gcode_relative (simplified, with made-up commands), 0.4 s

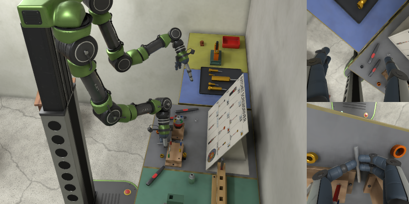R 397 7 852, -1 9 -100, -17 98 9, 2, tips 0 -11 129, 12 9 131, -12 9 131. L 511 399 1045, 14 4 -99, 50 -86 4, 126, tips 0 75 145, 12 -74 147, -12 -74 147. Base. Camera 424 -1361 2223, -4 78 -62, 100 4 -2

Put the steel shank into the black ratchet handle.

T1 G91 G1 X-8.2 Y-0.8 Z-0.2 A0.0 B0.0 C0.0 S0.0
T1 M100 (thumb) 0.0 0.9 0.5
T1 M100 (index) 0.0 -1.4 -0.2
T1 M100 (middle) 0.0 -1.4 -0.2
